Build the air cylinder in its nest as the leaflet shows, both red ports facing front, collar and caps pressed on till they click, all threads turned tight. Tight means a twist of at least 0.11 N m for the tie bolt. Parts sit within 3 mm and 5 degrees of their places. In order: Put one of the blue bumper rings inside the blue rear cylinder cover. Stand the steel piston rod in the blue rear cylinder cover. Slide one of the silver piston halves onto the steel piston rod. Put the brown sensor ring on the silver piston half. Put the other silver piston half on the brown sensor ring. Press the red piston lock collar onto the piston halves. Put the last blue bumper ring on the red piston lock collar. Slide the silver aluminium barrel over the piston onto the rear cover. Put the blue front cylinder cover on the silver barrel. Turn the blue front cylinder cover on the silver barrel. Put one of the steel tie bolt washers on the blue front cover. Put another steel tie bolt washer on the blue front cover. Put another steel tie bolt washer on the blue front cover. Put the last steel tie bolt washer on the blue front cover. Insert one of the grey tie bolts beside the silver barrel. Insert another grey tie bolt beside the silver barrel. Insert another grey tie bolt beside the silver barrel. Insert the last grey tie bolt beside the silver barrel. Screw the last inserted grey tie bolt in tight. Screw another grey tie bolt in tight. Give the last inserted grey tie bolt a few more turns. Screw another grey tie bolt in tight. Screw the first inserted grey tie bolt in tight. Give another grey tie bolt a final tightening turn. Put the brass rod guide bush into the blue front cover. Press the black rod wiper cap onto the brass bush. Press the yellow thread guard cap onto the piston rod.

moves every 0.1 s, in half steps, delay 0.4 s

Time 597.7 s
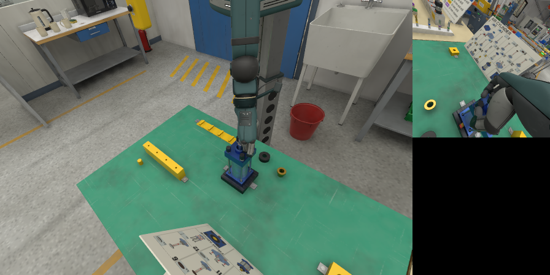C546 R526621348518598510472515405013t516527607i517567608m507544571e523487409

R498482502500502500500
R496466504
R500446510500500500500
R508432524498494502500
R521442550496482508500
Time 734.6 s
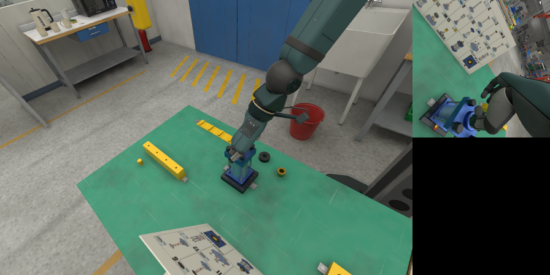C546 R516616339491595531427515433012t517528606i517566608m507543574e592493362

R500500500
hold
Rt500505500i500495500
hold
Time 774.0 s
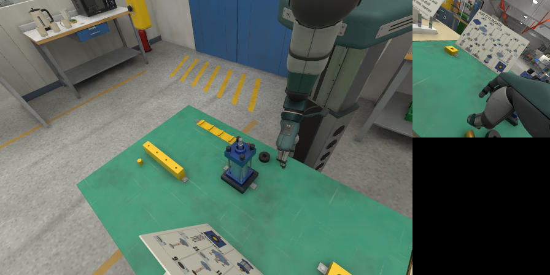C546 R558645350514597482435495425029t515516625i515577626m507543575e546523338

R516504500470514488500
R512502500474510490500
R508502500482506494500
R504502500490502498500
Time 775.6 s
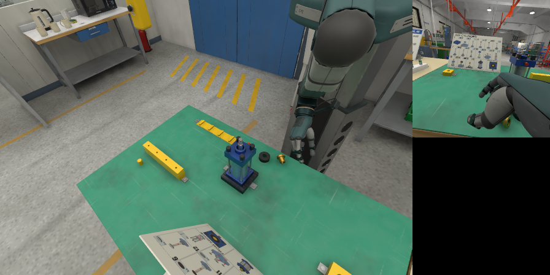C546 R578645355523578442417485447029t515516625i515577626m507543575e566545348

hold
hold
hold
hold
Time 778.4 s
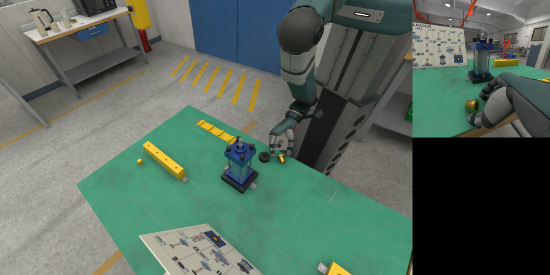C546 R559658367496575434402485488028t515517625i515577626m507543575e554550375

Rt500506500i500494500
hold
Ri500494500
Rt500505500i500493500
Rt500505500i500493500
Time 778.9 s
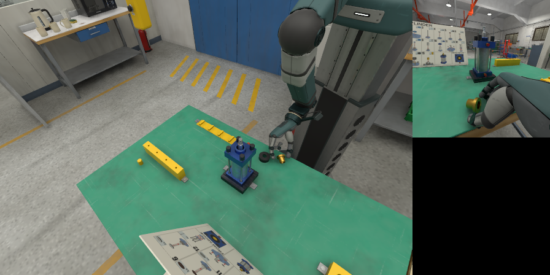C546 R559659366497575434402485488028t515517625i515577626m507543575e554550375

Rt500505500i500493500
Rt500503499i500496499
Rt500507498i501491497m500500498
Rt501512497i502487496m500500497
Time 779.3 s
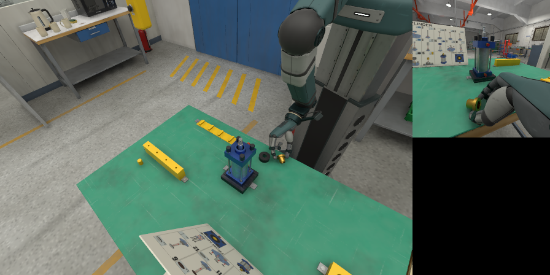C546 R559659366497575434402485488017t515524625i515569626m507543575e554550375

Rt501514496i502486496
Rt502515496m500500497
Rm500500497
Rt501514497m500500497
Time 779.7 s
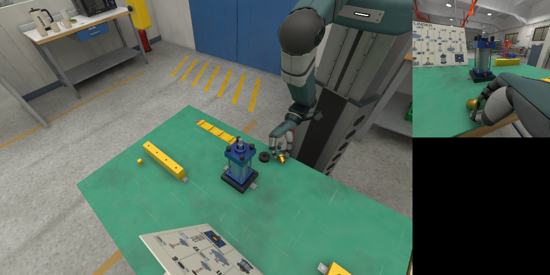C546 R559659366497575434402485488016t515524625i515566625m507544574e554550375

Rm500500497
hold
R500498500m500500497
R500490500
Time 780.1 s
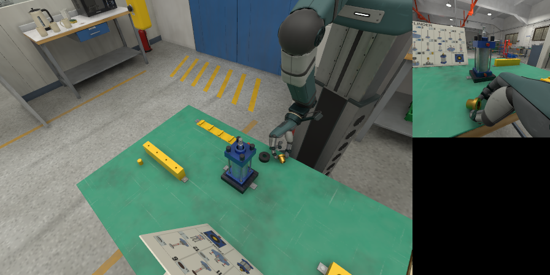C546 R559659366497575434402485488015t515525624i515566625m507544570e554550375

R502480500m500500497
R504464494502496500500
R504454488508492500500t502514497m500501497
R500466484516488500500
R498484482524482502500
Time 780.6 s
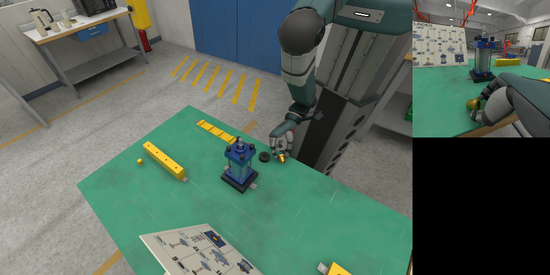C546 R559658366497575435402485488015t515525624i515566625m507544566e554550374

R496496480530478504500
R496498480530476504500
R496498480530476506500
R498500482528474506500
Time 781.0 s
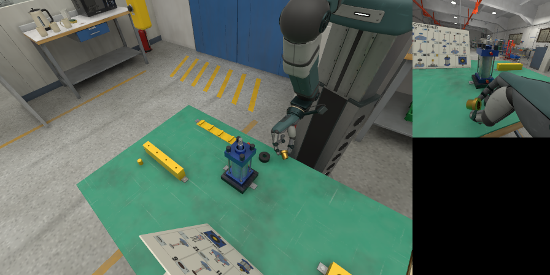C546 R559651365500580439403486482015t515525624i515566625m507544563e553540371

R498500482526474508500
R498500484524472510500
R498500484524472510500
R498500484522470512500
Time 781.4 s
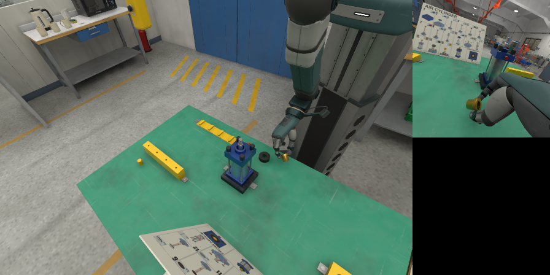C546 R559651361505591459408488462015t515525624i515566625m507545563e553529367

R498500484520470512500
R498500484520470512500
R500500486518470514500
R500500486516470516500
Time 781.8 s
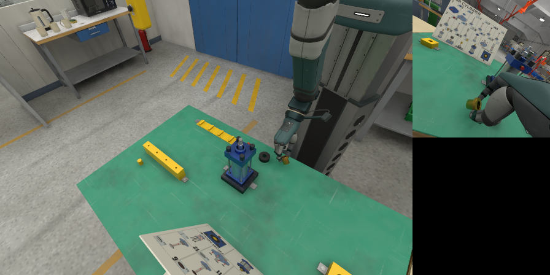C546 R558651358504597477419490442015t515525624i515566625m507545563e555522364

R500502486516468516500
R500502486516468516500
R500502486514470518500
R500502488512470518500
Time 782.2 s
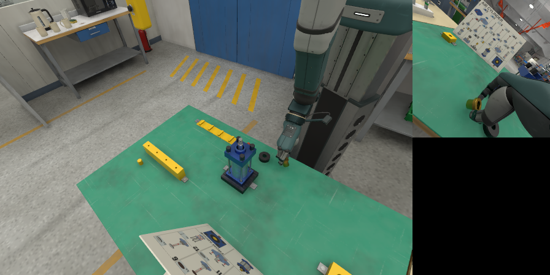C546 R558652356497600492435492424015t515525624i515566625m507545563e557518362

R502502488512470518500
R502502488510470520500
R502502488508470522500
R502502488508470522500
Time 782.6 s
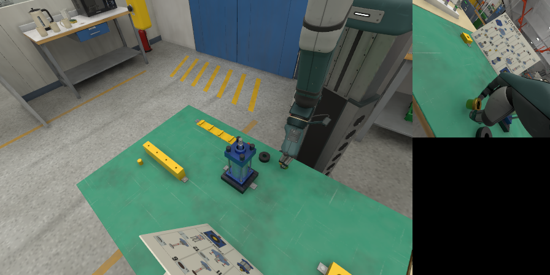C546 R557652353487599501453494412015t515525624i515566625m507545563e559516360

R502502490506470524500
R502504490506472524500
R500504488504472524500
R500504488504474524500
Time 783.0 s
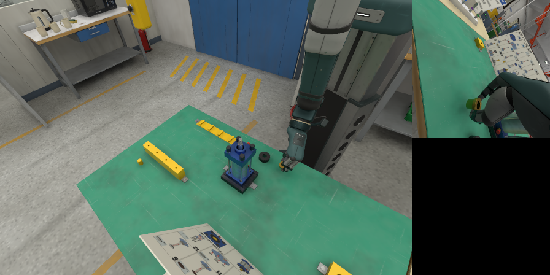C546 R557652351469595503478496403015t515525624i515566625m507545563e562517358

R500502492502480520500
R500502496500486514500
R502502498500492508500
hold
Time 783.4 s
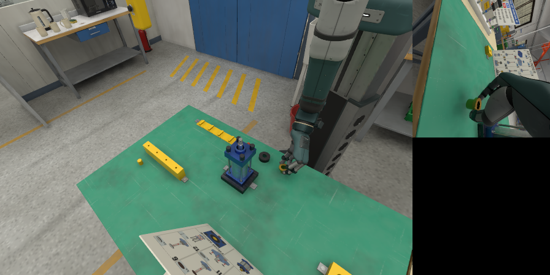C546 R556653348452588499500499400015t515525624i515566625m507545563e565521356

hold
hold
R498504500
R498508500
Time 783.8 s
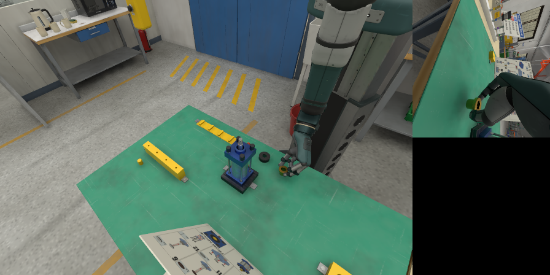C546 R556653347443582494511500401015t515525624i515566625m507545563e566524356

R500510502
R500510502
R500510502
R500510500
hold
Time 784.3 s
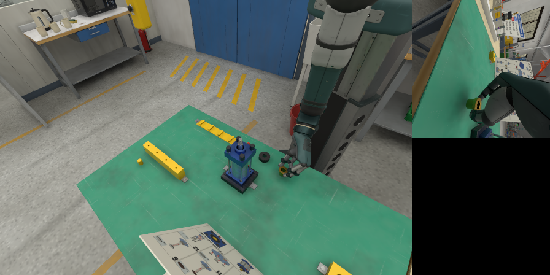C546 R556654346443582494511500401015t515525624i515566625m507545563e566524356

hold
hold
Rt501507499i501493499
Rt499500500i500499500
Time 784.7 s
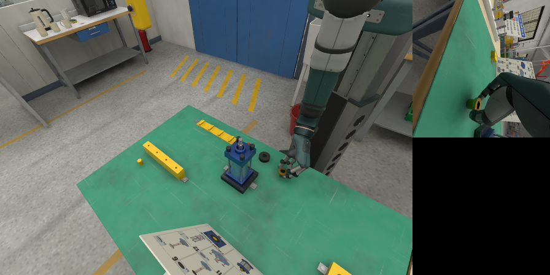C546 R556657347443582494511500401015t515525624i515566625m507545563e566527356

Rt500498500i500502500
Rt500496500i500504500
Rt500490500i500511500m500499503
Ri500512500m500499506
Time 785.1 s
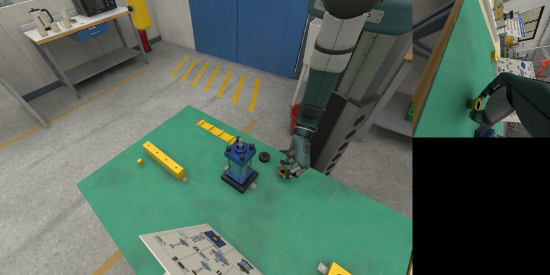C546 R556657347443582494511500401016t515525624i515566625m507545563e566527356

Rt500494500i500508500m499500507
Rm499500506
Rm499500506
hold
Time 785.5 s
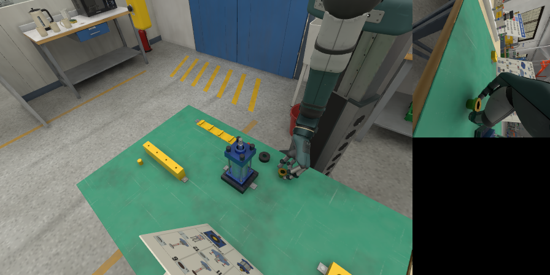C546 R556657347443582494511500401022t515520625i515571626m507544563e566527356

Rt500501500
hold
hold
R498498500500506494500
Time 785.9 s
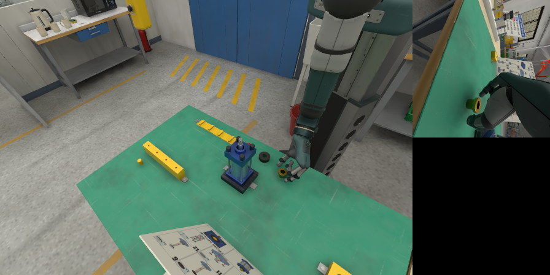C546 R556657347443582494511500401032t515514625i515579626m506544571e566527356

R498498500500512486500
R496498498500516482500
R496498498500518480500
R496498498500518480500
R496498498500520480500
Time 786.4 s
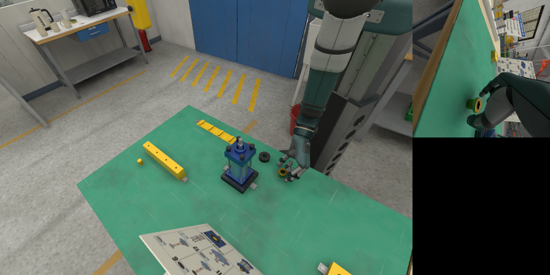C546 R556657347444583495509500400031t515515625i515579626m506544574e566526356

R496498500498520482500
R496498498496520482500
R498498500496520482500
R496498500496522482500
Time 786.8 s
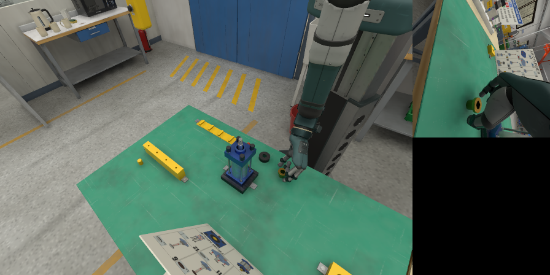C546 R556657346456590501497500400031t515515625i515579626m506544574e565522357

R496498500496522484500
R496498500496522484500
R496498500496522484500
R496500500494522486500
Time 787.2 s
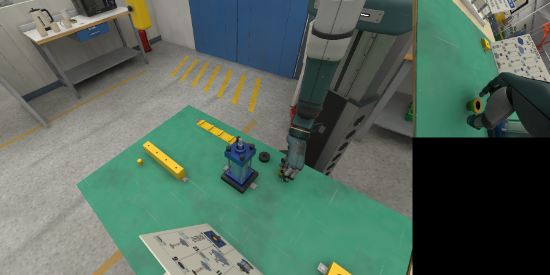C546 R555656346469595505481500402031t515515625i515579626m506544574e563519357

R498500502494522486500
R498500504492522486500
R496500502492522486500
R496500502492522488500
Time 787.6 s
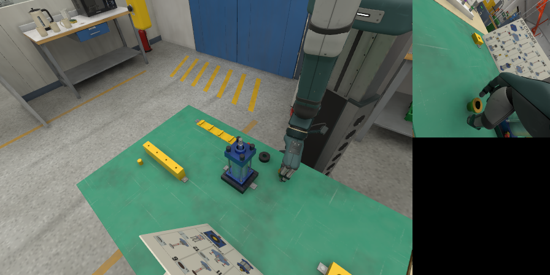C546 R555656346483598507465500406031t515515625i515579626m506544574e562517358

R498500502494518490500
R500500502494514492500
hold
hold
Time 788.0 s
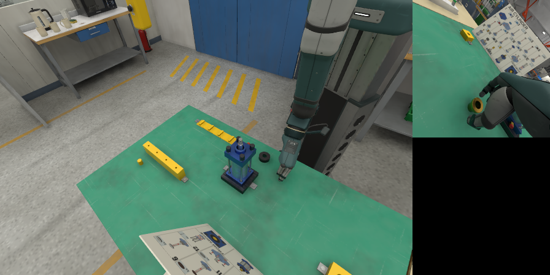C546 R555656347494600503450500414031t515515625i515579626m506544574e560517359

R498500500500500500500t500505500i500494500
hold
Rt500505500i500494500
Rt500505500i500493500
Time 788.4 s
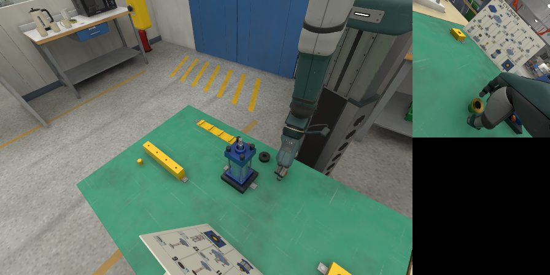C546 R555656347500600500441500419031t515515625i515579626m506544574e560517359

Rt500504500i500493500
Rt500505500i500493500
Rt500505500i500493500
Rt500502500i500493500
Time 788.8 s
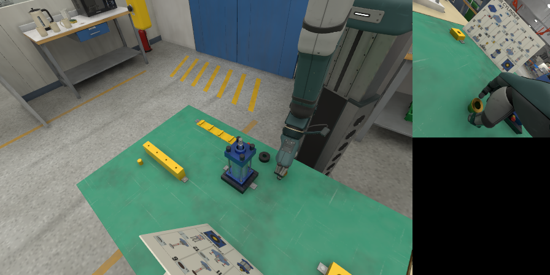C546 R555656346500600500441500419025t515519625i515574626m506544574e560517360

Rt500504499i500495499
Rt501509498i501490497m500500498
R500500502t501515496i502487495m500500497
Ri502487495
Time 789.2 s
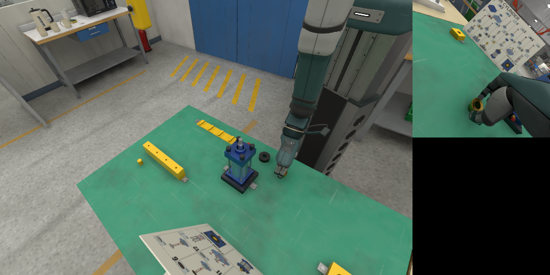C546 R555656346500600500441500419017t515523625i515567626m506544574e560517360

Rt501516496i502486496m500500497
Rm500500497
R500494500m500500497
R500486500i502485496m500500497
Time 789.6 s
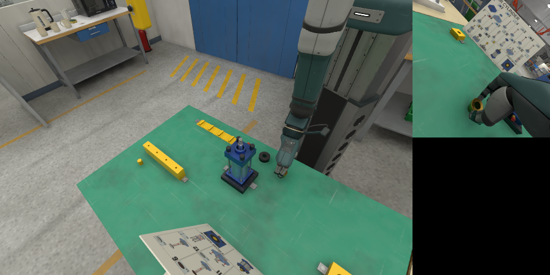C546 R555656347500600500441500419015t515524625i515565626m506544572e560517360

R498474500
R496460500m500500497
R492440500500502498500
R482418500500504498500m500500497
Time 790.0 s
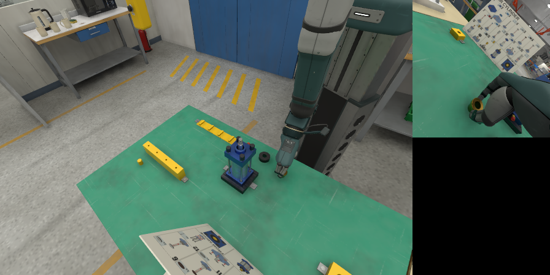C546 R555656347500600500441500419015t515525624i515565626m506544569e560517360

R474406502500506500500
R468402504500506500500
R464402504502508500500m500501498
R458404502500510500500
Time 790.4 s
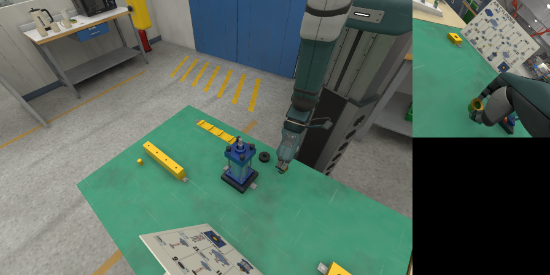C546 R554647346500600500440500420015t515525624i515565626m506544566e559508360

R452408501500510500500
R444412503502512500500
R438416505502512500500
R430420505500512500500
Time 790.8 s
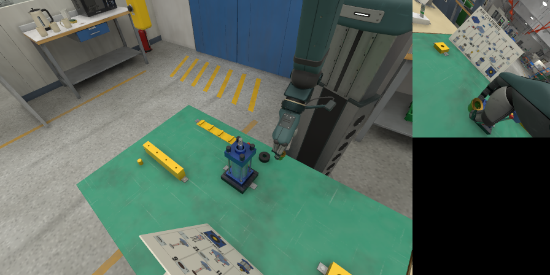C546 R548627347500600500436500423015t515525624i515565626m506544563e559486366

R422440505500514500500
R416462505500514500500
R428490505500512500500
R446510503500508500500
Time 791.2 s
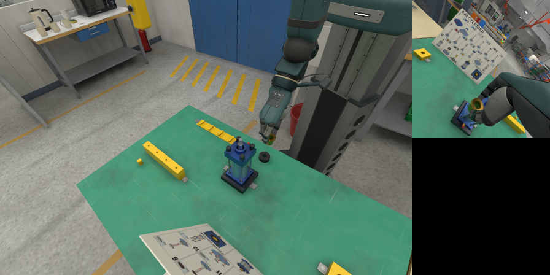C546 R536607347500600500430500428015t515525624i515565626m506545562e560467377

R472514504
R490506502
R498500502
hold
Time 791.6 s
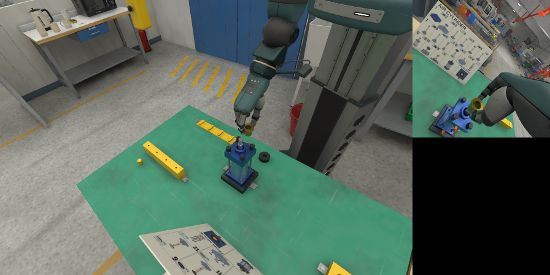C546 R520599347500600500423500436015t515525624i515565626m506545562e559462385

Rt500514497
hold
R500502500
R502512502
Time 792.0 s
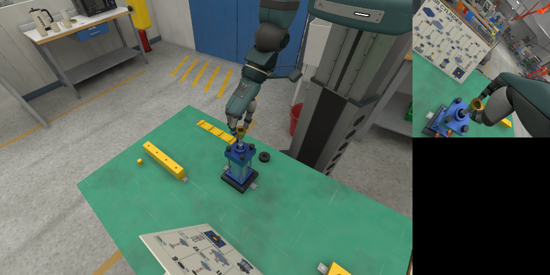C546 R516600347500600500422500437015t515525624i515565626m506545562e557464385

R502520502
R502522500
R500520500
R500522500
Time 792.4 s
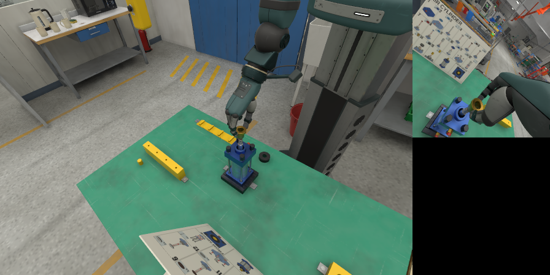C546 R516601348500600500422500437015t514525624i515565626m506545562e556464385

R500522500
R500522500
R500522500
R500524502
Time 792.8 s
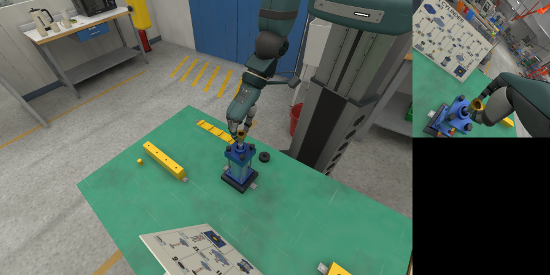C546 R517605348500600500422500437016t514525624i515565626m506545562e555467383

R500522502
R500522500
R500522500
R502522502
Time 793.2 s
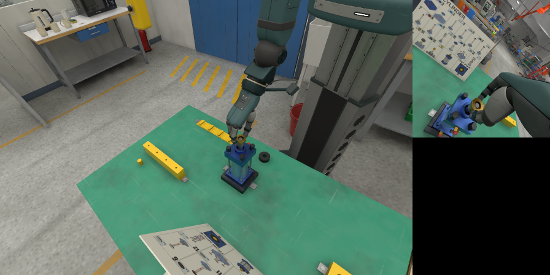C546 R517610348500600500422500437015t514525624i515565626m506545562e553472382

R500518502
hold
hold
hold
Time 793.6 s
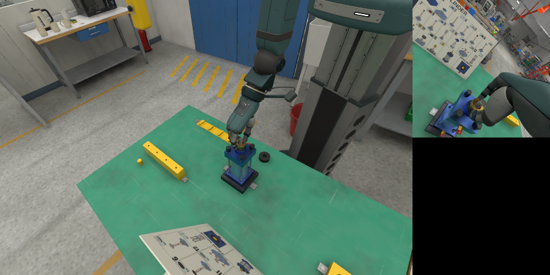C546 R517615348500600500422500437015t514525624i515565626m506545562e551476380

hold
hold
hold
hold
hold
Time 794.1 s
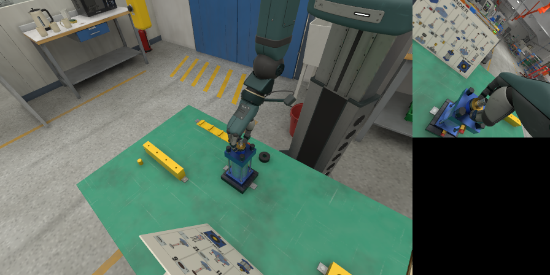C546 R516618348500600500422500437015t514525624i515565626m506545562e550478380

hold
R500502502
R500504502
R502504500
R502504500
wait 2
R500500500500500500500
hold
